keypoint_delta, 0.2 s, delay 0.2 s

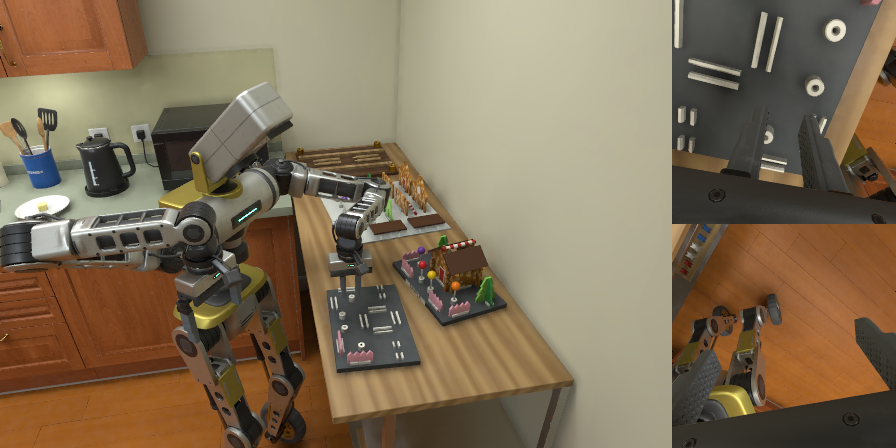R -251 612 699, 0 100 0, -49 0 -87, 110. L 14 823 1026, 0 100 1, -99 0 -13, 26. Base. Camera 914, -2 51 86, 100 3 0

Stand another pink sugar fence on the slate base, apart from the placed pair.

R500500500500500500500500500 L516499604499499499499499501 B500500500
